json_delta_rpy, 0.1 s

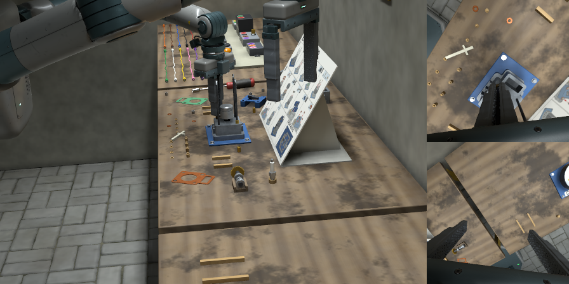R 731 -405 349, 0 1 -100, -64 -77 0, 128. L 620 288 75, 0 0 -100, 70 72 0, 7. Base. Camera 515 -1672 734, 4 93 -36, 100 -7 -6

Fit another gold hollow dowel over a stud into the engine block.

{"left": {"position": {"x": 0.0, "y": 0.0, "z": -1.3}, "grip": 0.07}}
